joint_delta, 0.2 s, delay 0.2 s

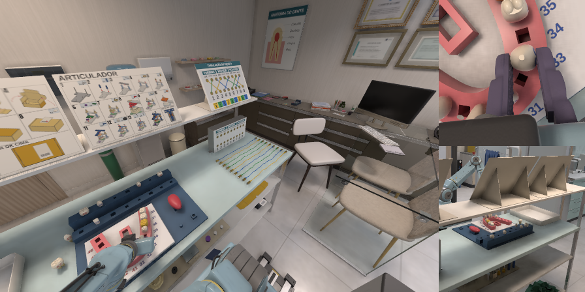R joints -92 49 -61 138 15 2 62, 410 173 81, 58 -35 -74, -52 -85 0, 20. Torso joints 510. Base. Camera 5 124 697, 61 -57 -56, -68 -73 0

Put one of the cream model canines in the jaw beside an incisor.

R512508516501509484507480 B500500500
